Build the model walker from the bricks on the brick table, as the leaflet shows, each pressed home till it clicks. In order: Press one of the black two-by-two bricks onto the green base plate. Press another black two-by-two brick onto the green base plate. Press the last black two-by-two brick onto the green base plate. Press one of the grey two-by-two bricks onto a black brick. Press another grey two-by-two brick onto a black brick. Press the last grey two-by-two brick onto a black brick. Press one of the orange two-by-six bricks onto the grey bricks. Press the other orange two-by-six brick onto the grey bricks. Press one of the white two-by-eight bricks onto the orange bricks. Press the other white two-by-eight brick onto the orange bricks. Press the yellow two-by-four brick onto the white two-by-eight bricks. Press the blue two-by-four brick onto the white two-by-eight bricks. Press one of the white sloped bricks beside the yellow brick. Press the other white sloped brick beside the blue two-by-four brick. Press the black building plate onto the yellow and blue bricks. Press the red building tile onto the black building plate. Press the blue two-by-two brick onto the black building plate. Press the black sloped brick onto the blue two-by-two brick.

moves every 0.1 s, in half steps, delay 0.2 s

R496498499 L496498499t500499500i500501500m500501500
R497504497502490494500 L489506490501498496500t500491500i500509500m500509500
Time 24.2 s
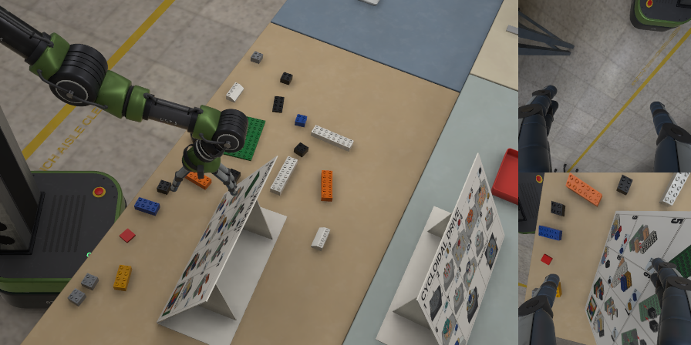C555 R479831473500600500600500500126t500425646i512574647m488574647e415746487 L439831702500600500400500500126t500575645i512426647m488426647e392754647

R498514493505476487500 L476520479501496490500t500488500i500512500m500512500
R482526492509456486500 L457538460503490484500t500489500i500511500m500511500
R456532491512438489500 L437550442505484479500t500489500i500511500m500511500
R426536494511422493500 L419556423507470475500t500489500i500511500m500511500
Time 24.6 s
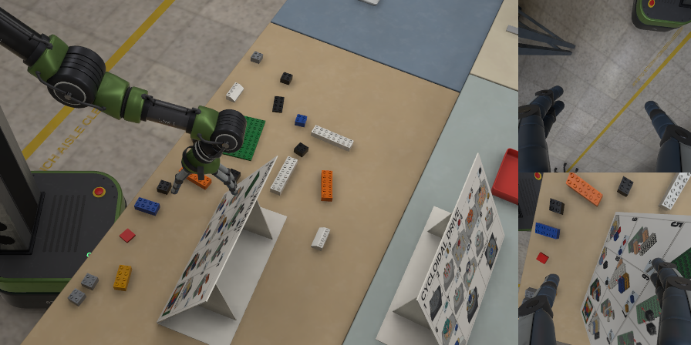C555 R479832473504600501600496507126t500425646i512574647m488574647e414747487 L437833700503600500400503499112t500565646i512436647m488436647e390756645

R401540493506408494500 L405558408507454475500t500489500i500511500m500511500
R379538494502402494500 L395556398502438475500t500489500i500511500m500511500
R362532495496402494500 L391550393499426478500t500489500i500511500m500511500
R349524497492408497500 L390544390494418481500t500489500i500511500m500511500
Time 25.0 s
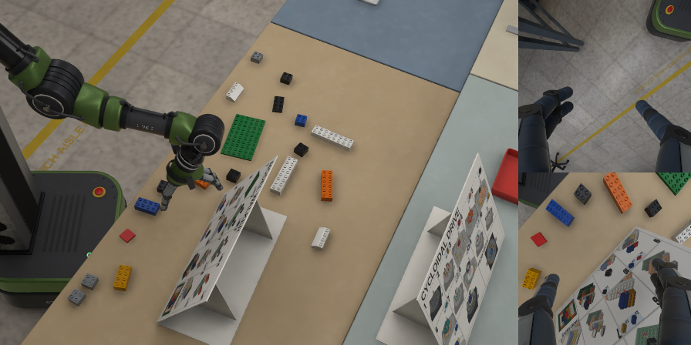C555 R468839472506599509587490548126t500425646i512574647m488574647e400759489 L425842688515599506403516481086t500552646i512449647m488449647e374768632

R342516498490416499500 L390538388490414486500t500489500i500511500m500511500
R341508500490422499500 L390532388486410491500t500496500i500503500m500503500
R342502503490428499500 L390526388480406497500t500484497i500512498m500512498
R349498503489436501500 L393522387478402503500t500496499i500503499m500503499
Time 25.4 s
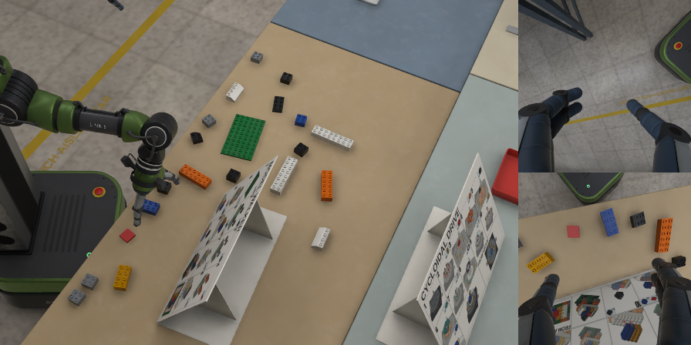C555 R444843471503600508552491585126t500425646i512574647m488574647e371772494 L407849670521597512424524440060t500539646i512462647m488462647e354774614

R361498503489442501500 L393518387475400506500t500484497i500513498m500513498
R380496503491452501500 L401514394475404511500t500504501i500499501m500499501
R400496502494460500500 L409512403476412513500
R423496501496470501500 L422510418480424514500i500495501m500495501
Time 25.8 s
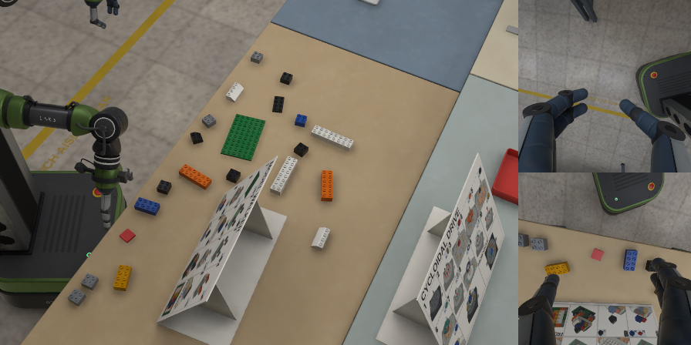C555 R420842472501600503518497598126t500425646i512574647m488574647e341774499 L390853652514598510467514407039t500527644i512471645m488471645e340774598

R445496500496478501500 L437508432485436514500
R466498501497486501500 L454504448488450511500
R480498502 L467502461490464509500
L479502476494478506500
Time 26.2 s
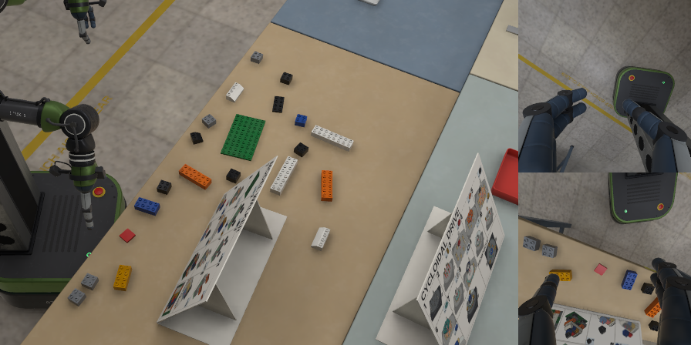C555 R408842472500600500500500600126t500425646i512574647m488574647e325772502 L377855639504600503508503400050t500534645i512467647m488467647e335771585

hold
hold
hold
hold
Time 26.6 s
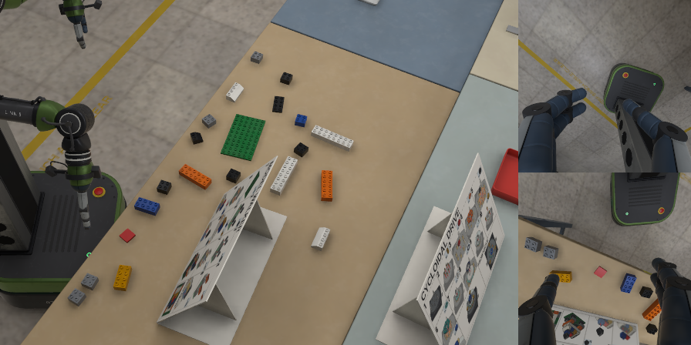C555 R406842472500600500498500600126t500425646i512574647m488574647e322771502 L374855635500600500521500402051t500535645i512466647m488466647e334769580

B502501498
B507504494
B515508488
B524512482
B532515475
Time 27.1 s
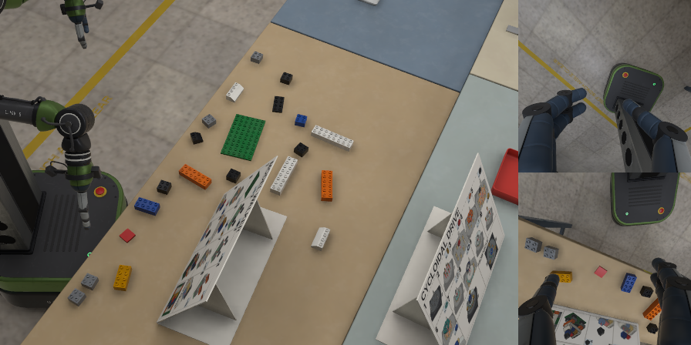C555 R406842472500600500499500600126t500425646i512574647m488574647e323771503 L376855635500600500520500402051t500535645i512466647m488466647e335769580

B538519470
B545522464
B551524460
B556526456
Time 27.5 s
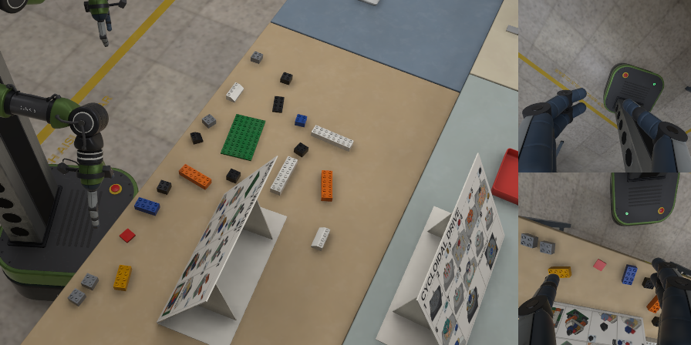C555 R414842473500600500507500600126t500425646i512574647m488574647e331771509 L396855638500600500512500401051t500535645i512466647m488466647e349769586

B559528453
B563529449
B566530448
B568531447
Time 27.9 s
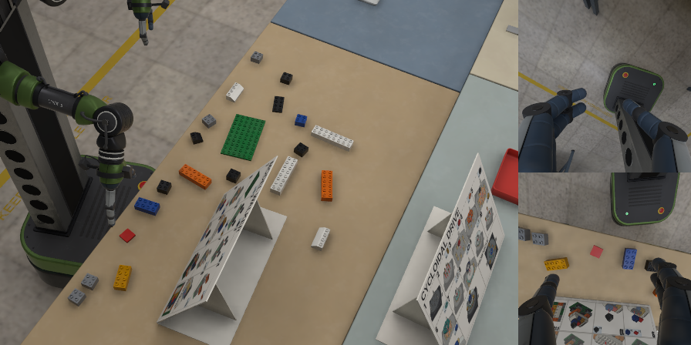C555 R426842473500600500520500598126t500425646i512574647m488574647e348771519 L430855639500600500499500400051t500535645i512466647m488466647e375769593

B568531446
B567531446
B565530448
B563529451
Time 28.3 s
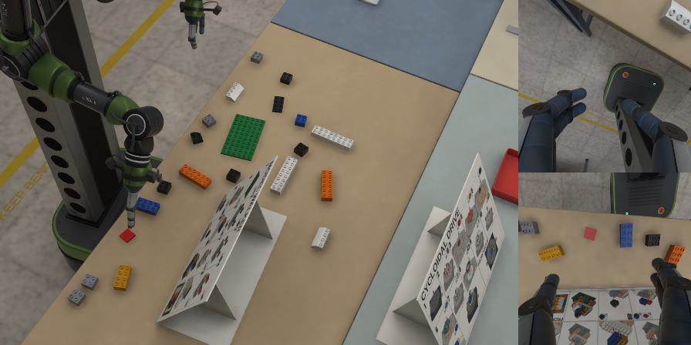C555 R441842471500600500535500594126t500425646i512574647m488574647e371771528 L470855634500600500484500401051t500535645i512466647m488466647e409769597

B560528453
B555526456
B549524460
B543521465
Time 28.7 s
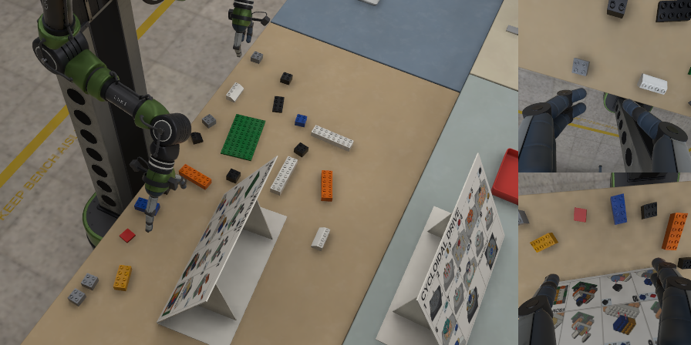C555 R455842467500600500547500588126t500425646i512574647m488574647e393771534 L506855625500600500470500404051t500535645i512466647m488466647e441769597

B537518471
B530514476
B522511482
R496500499 B514508488
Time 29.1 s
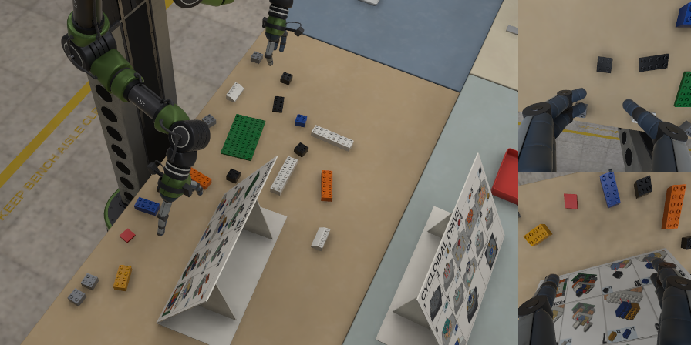C555 R464842463500600500555500583126t500425646i512574647m488574647e409771536 L529855615500600500461500408051t500535645i512466647m488466647e463769593

B507504495
hold
hold
hold
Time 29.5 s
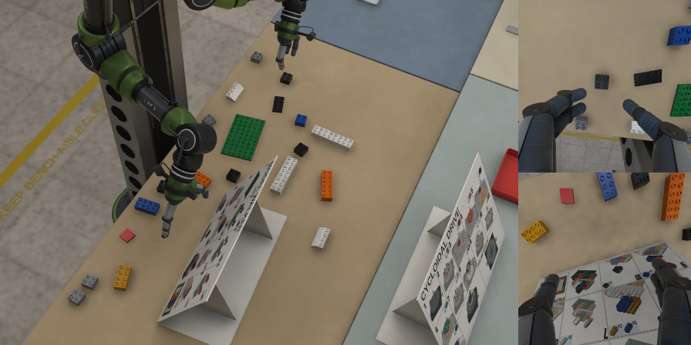C555 R466842462500600500558500582126t500425646i512574647m488574647e415771536 L536855612500600500459500409051t500535645i512466647m488466647e471769592

hold
hold
hold
hold
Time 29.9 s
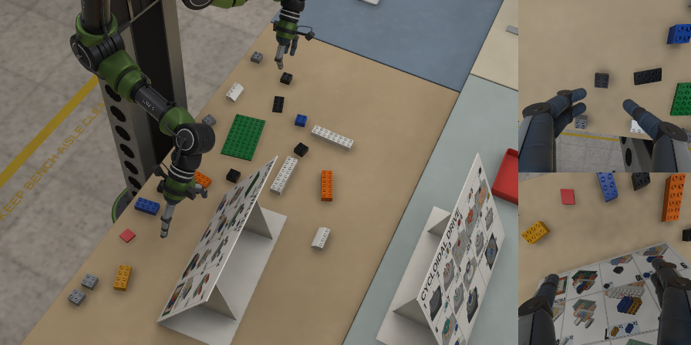C555 R465842462500600500558500582126t500425646i512574647m488574647e416771536 L536855612500600500459500409051t500535645i512466647m488466647e471769592

hold
hold
L505514504
L510530508
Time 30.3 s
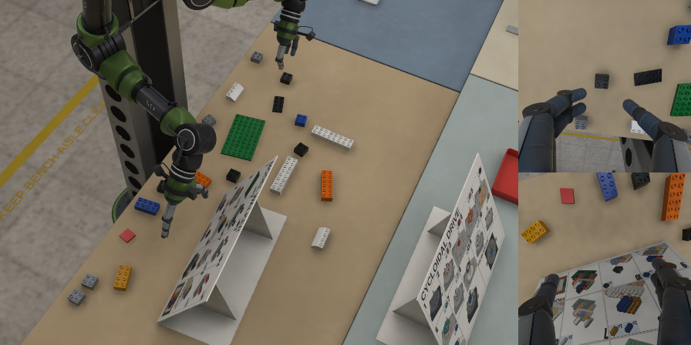C555 R466842462500600500558500582126t500425646i512574647m488574647e416771536 L536855612500600500459500409051t500535645i512466647m488466647e471769592

L514544509
L510548508
L507540504
L501530503
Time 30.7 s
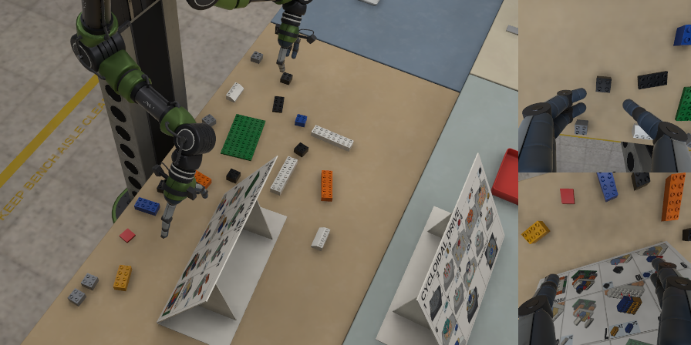C555 R466842462500600500558500582126t500425646i512574647m488574647e416771536 L537860613500600500459500409051t500535645i512466647m488466647e474770593

L499518502
hold
hold
hold
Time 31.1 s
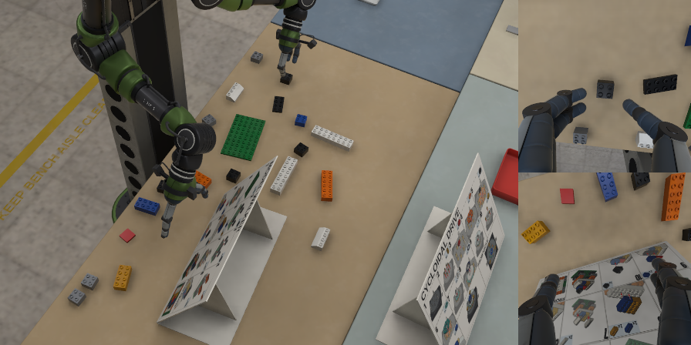C555 R466842462500600500558500582126t500425646i512574647m488574647e416771536 L538865613500600500459500409051t500535645i512466647m488466647e476771594

L500518500
L499534497500498500500
L499548497
L499550497
L500542500
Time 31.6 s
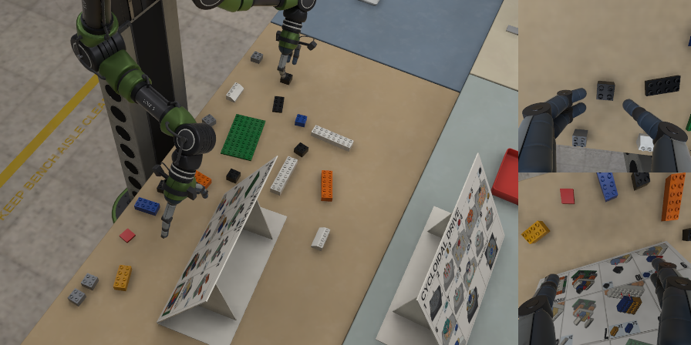C555 R466842462500600500558500582126t500425646i512574647m488574647e416771536 L538867613500600500459500409051t500535645i512466647m488466647e477771595

L500532500
hold
L500508500
hold
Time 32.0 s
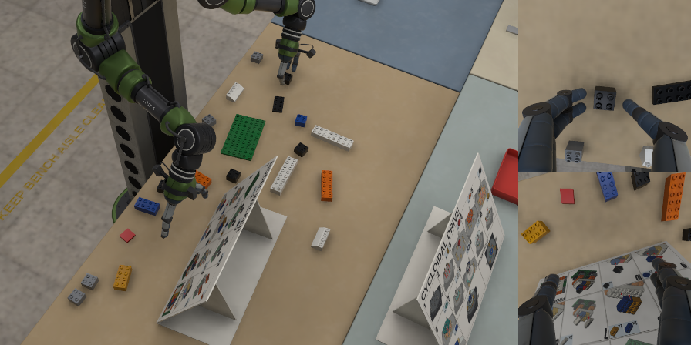C555 R466842462500600500558500582126t500425646i512574647m488574647e416771536 L538874613500600500460500408051t500535645i512466647m488466647e480772597

hold
hold
L499500502t500492500i500508500m500508500
L499502502t500488500i500512500m500512500
Lt500488500i500512500m500512500
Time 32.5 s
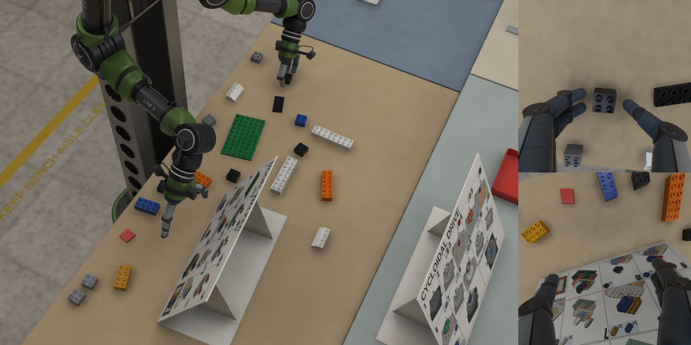C555 R466842462500600500558500582126t500425646i512574647m488574647e416771536 L538875613500600500460500409051t500534645i512467647m488467647e481772597

Lt500488500i500512500m500512500
Lt500497499i500502499m500502499
L500496500t500486494i500510496m500510496
L500476500t500474487i500520492m500520492
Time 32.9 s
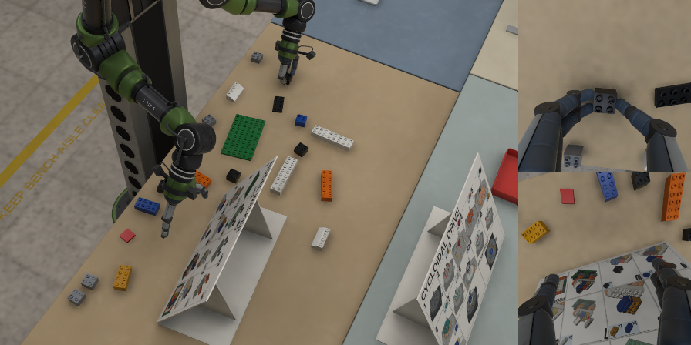C555 R466842462500600500558500582126t500425646i512574647m488574647e416771536 L538876613500600500460500409028t500523646i512478647m488478647e481772597

L499452497500506500500t500469484i500525490m500525490
L498446489502530501500t500471485
L497454478504560501500i500527489m500527489
L498470470504588501500
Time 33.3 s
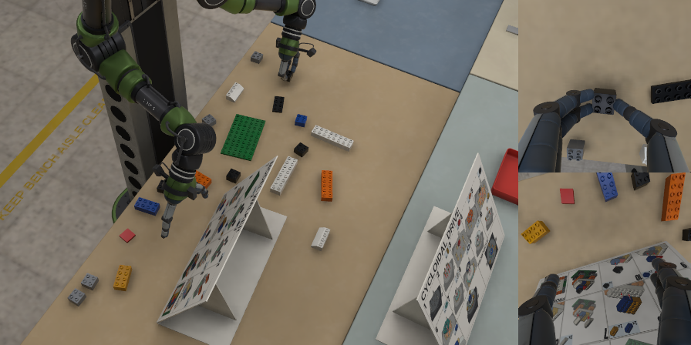C555 R466842462500600500558500582126t500425646i512574647m488574647e416771536 L538871613500600500458500409025t500520644i512478646m488478646e480772596

L498484463503606503500
L497492459501614503500
L497494454501616503500
L492494451499616502500
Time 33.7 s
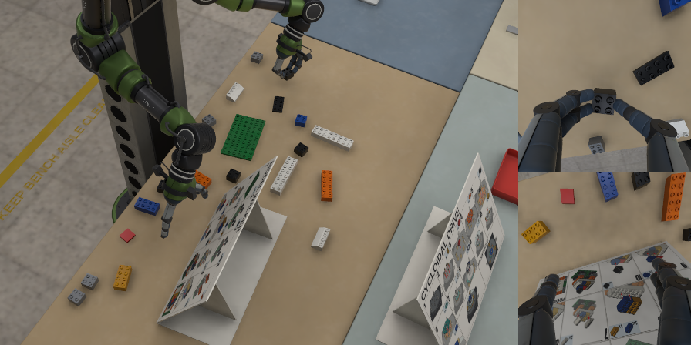C555 R466842462500600500558500582126t500425646i512574647m488574647e416771536 L538866608500600503421502439025t500520644i512478646m488478646e477772600

L488494449499614502500
L483496450496614501500
L482496449494614498500
L479496450492616497500
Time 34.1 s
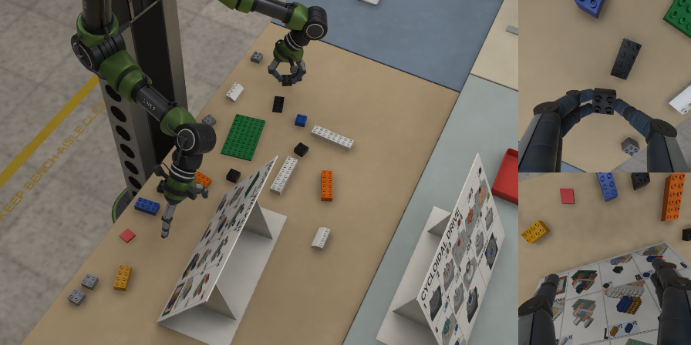C555 R466842462500600500558500582126t500425646i512574647m488574647e416771536 L537866600501600503400501499025t500520644i512478646m488478646e477772608

L478496452491616497500
L476496452490616499500
L474496453488614498500
L472496452487614500500
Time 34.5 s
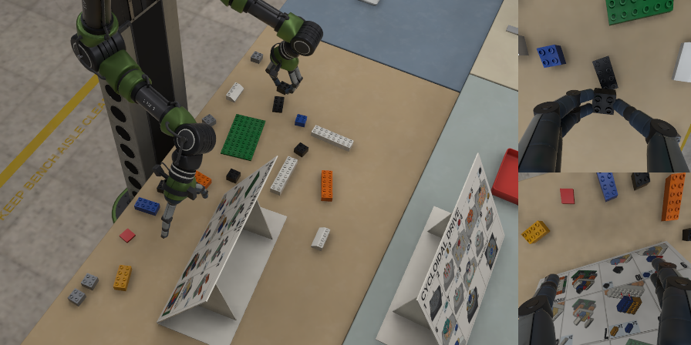C555 R466842462500600500558500582126t500425646i512574647m488574647e416771536 L534865592502600498420503560025t500520644i512478646m488478646e477771617

L471496454487614500500
L471496454490616499500
L469496455490616499500
L471494456490616499500
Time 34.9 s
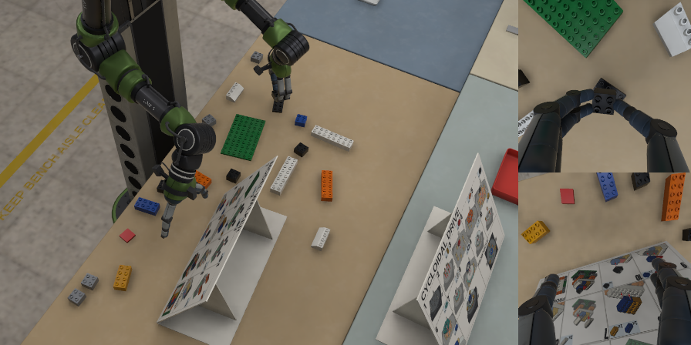C555 R466842462500600500558500582126t500425646i512574647m488574647e416771536 L529865584499600491473509596025t500520644i512478646m488478646e479770625

L471494456492614499500
L471494456492614497500
L471496456493616496500
L470500458496616494500
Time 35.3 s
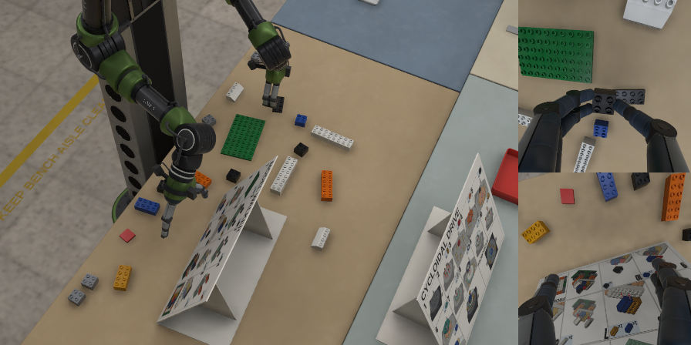C555 R466842462500600500558500582126t500425646i512574647m488574647e416771536 L525864576492599489537513592025t500520644i512478646m488478646e483769633

L470500458496616492500
L471498460499614491500
L471496462499612489500
L473494467500606487500t500472487
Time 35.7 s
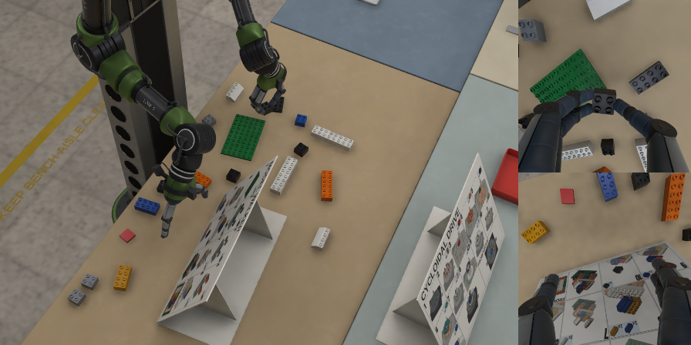C555 R466842462500600500558500582126t500425646i512574647m488574647e416771536 L520864569489599493586513550025t500520644i512478646m488478646e490768639

L474496470500598487500
L481506476500582487500
L485518482501562490500
L491530490500538494500
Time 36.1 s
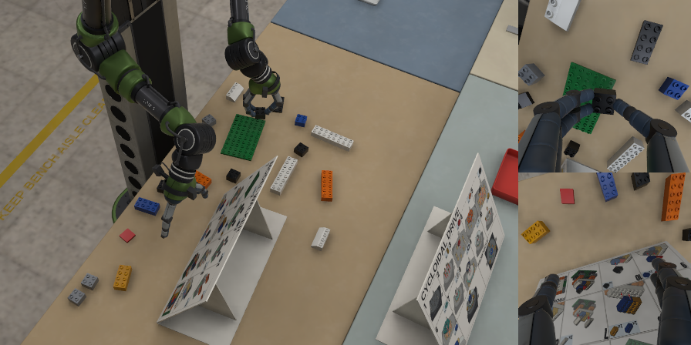C555 R466842462500600500558500582126t500425646i512574647m488574647e416771536 L516863564494600499600506493025t500520644i512478646m488478646e497768642

L495530496
L498522499
L498512499
hold
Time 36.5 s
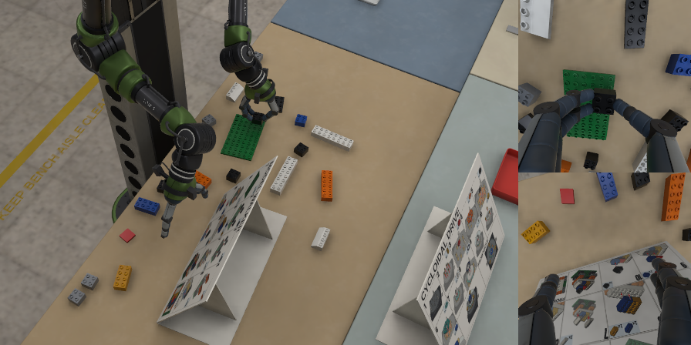C555 R466842462500600500558500582126t500425646i512574647m488574647e416771536 L515867562497600501596503472025t500520644i512478646m488478646e500768642

hold
hold
L502508501501500503500
L504516501502500505500
L502524501
